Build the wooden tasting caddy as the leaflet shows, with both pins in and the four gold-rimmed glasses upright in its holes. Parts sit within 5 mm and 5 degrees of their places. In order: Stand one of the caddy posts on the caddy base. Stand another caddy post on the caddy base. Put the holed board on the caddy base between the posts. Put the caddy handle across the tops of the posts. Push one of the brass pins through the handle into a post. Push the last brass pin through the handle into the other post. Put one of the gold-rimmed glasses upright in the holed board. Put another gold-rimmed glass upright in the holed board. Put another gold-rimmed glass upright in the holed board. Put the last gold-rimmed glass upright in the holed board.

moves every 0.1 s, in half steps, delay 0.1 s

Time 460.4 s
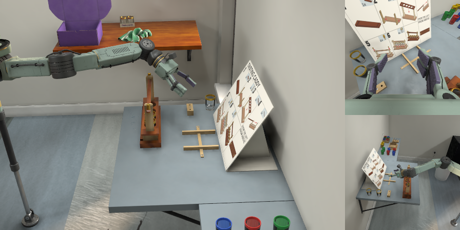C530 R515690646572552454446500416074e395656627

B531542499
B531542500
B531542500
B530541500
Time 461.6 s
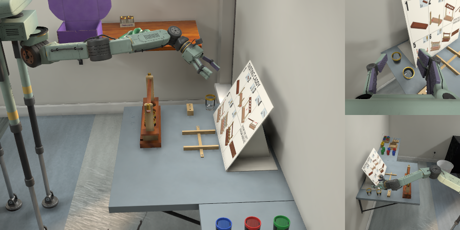C530 R542691683571552453445500416074e421656664

hold
hold
hold
hold
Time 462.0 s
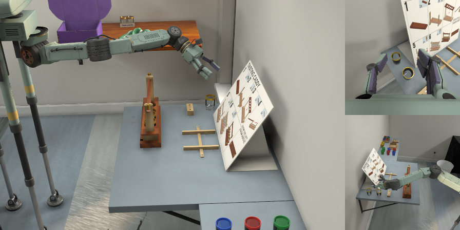C530 R542691683571552453445500416074e421656664

R516516499500498500500
R531534498500494497500
R548552499500490497500
R554558498498490496500
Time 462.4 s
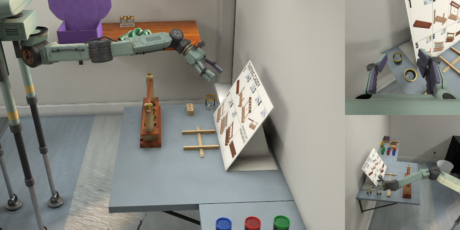C530 R547696683573552456448500414074e423660666

R547550498498490496500
R533536500
R518518499
R507508500500498500500
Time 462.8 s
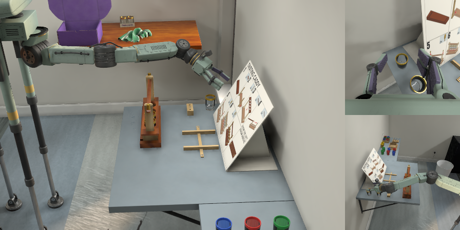C530 R555704682576550459452500412074e426666671

R503504500500498500500
hold
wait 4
R498500499
hold
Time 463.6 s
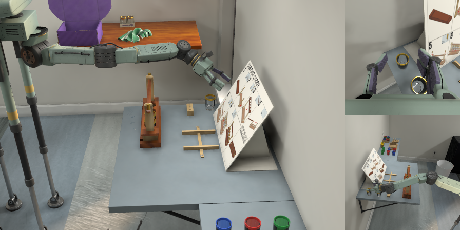C530 R555705682576550459453500412074e426666671

R498500499
hold
hold
R513524492500500500492
R524546488
